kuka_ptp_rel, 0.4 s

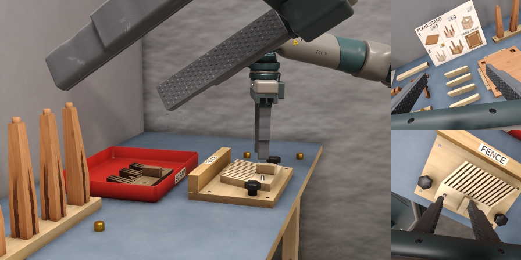R joints 92 39 -78 82 -90 102 11, 689 -284 97, 1 1 -100, 52 -85 0, 54. L joints 8 87 50 137 -98 101 35, 436 508 351, 81 20 -55, 8 -97 -24, 128. Torso joints 566. Base. Camera 185 825 397, 51 -83 -20, -85 -52 0

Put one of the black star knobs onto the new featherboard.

R: PTP_REL {A1 -0.68, A2 -4.15, A3 0.10, A4 3.91, A5 0.15, A6 -0.24, A7 -21.87}
L: PTP_REL {A1 0.03, A2 0.02, A3 0.03, A4 0.05, A5 0.04, A6 0.03, A7 0.05}
